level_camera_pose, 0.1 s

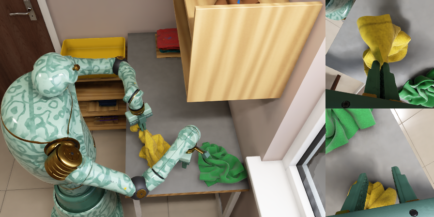R 103 1244 685, -1 100 0, -29 0 -96, 40. L -94 1185 829, 14 99 -8, 88 -9 46, 3. Base. Camera 2193, 0 78 62, 100 0 0
R526811421499600500471500404040 L477796457514599492588491546003 B500500500

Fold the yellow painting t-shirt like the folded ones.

L478787461520597488588487546000
